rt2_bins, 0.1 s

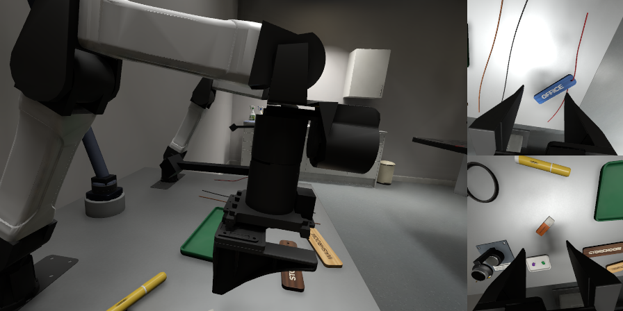R 398 -296 117, -5 -1 -100, 1 100 -1, 75. L 396 295 121, -3 -1 -100, 0 100 -1, 75. Camera 435 -555 317, -13 97 -21, 99 15 6

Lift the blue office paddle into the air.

0 128 128 128 128 128 128 0 129 128 127 128 127 126 0
